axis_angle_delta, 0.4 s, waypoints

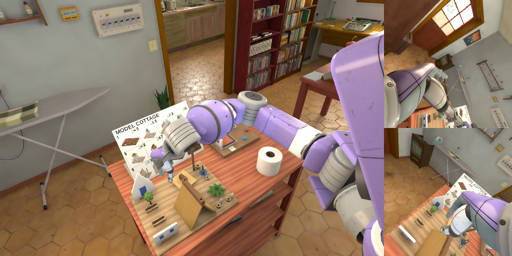R 531 -277 1066, -5 7 -100, 75 -65 -8, 13, tips 15 27 125, 15 67 126, 7 43 74, -10 41 66. L 481 96 1269, 29 -95 -5, -90 -30 31, 96, tips 15 12 123, 21 -106 124, 4 -106 125, -13 -107 122. Base. Camera 379 162 1597, 10 -79 -61, -100 -7 -7

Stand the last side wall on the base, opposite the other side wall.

right position: 1.6 7.8 1.2; rotation: 0.33 -0.74 -0.59 22.6; thumb: 0.0 -0.1 0.0; index: 0.0 0.1 0.0; middle: 0.0 0.0 -0.1; ring: 0.0 0.0 -0.1
left position: 0.0 0.0 0.0
base: 0.0 0.0 0.0
